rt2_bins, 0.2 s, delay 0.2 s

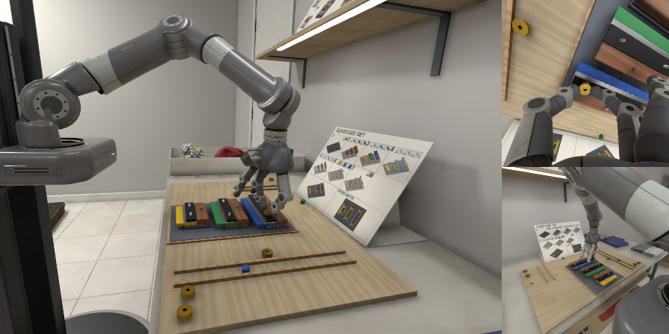R 616 -111 75, -2 5 -100, -47 88 5, 17, tips 0 -22 175, 30 111 168, 0 19 177, -30 110 168. Base. Camera 448 -776 341, 16 96 -23, 99 -16 4

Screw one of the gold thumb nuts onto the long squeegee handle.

0 128 129 128 128 128 119 252 128 128 128 128 128 128 128 128 128 128 128 128 128 128 128
